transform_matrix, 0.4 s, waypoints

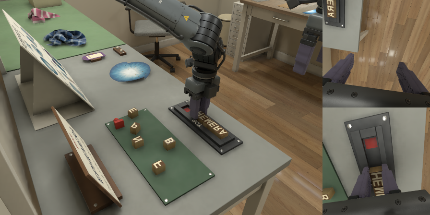R 276 -233 835, 0 -4 -100, 0 100 -4, 27. L 462 -38 1025, 0 0 -100, 0 100 0, 94. Camera 738 -671 1305, -68 44 -58, 55 84 0
right matrix: -1.000 -0.001 -0.004 0.276 -0.001 0.999 -0.039 -0.233 0.004 -0.039 -0.999 0.835; gripper: 0.027
left matrix: -1.000 0.000 0.000 0.462 0.000 1.000 -0.001 -0.038 0.000 -0.001 -1.000 1.025; gripper: 0.094

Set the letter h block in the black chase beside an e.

right matrix: -1.000 -0.002 0.000 0.277 -0.002 1.000 0.005 -0.234 0.000 0.005 -1.000 0.833; gripper: 0.000
left matrix: -1.000 0.000 0.000 0.462 0.000 1.000 0.000 -0.037 0.000 0.000 -1.000 1.025
